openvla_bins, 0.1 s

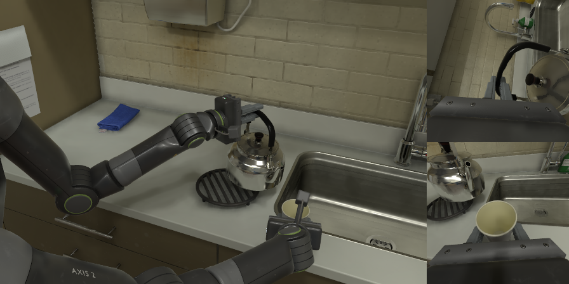R 190 187 943, 20 -6 98, 97 12 -19, 55. L 113 -81 1027, 81 -26 52, 2 91 42, 9. Camera 661, 2 -88 -48

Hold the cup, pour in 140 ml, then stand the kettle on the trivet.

128 128 128 128 128 128 123 137 134 115 132 130 132 1
